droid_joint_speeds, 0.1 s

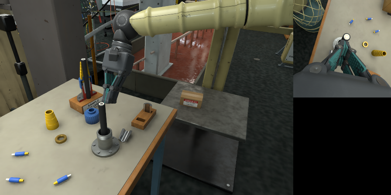R joints 100 51 70 86 128 74 -84, 794 -270 179, -18 46 -87, 94 35 -1, 0. Torso joints 675. Camera 346 19 513, 60 -60 -53, -69 -72 4

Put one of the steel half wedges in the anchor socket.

[0.00, 0.00, 0.00, 0.00, 0.00, 0.00, 0.00, 1.00, 0.000]
